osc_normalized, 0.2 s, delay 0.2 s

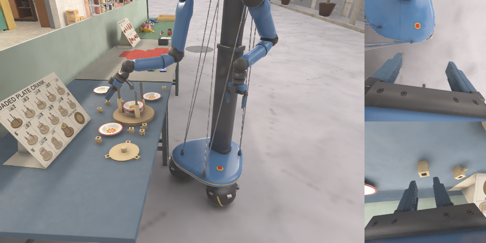R 568 -402 59, 53 -34 -78, 54 84 0, 35. L 115 215 63, 0 0 -100, 0 100 0, 94. Base. Camera 1274 859 681, -64 -58 -50, -68 73 1

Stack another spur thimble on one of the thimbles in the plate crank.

[-0.002, 0.000, -0.025, 0.000, 0.000, 0.000, 0.27, 0.000, 0.000, 0.000, 0.000, 0.000, 0.000, -1.00, 0.000, 0.000, 0.000]
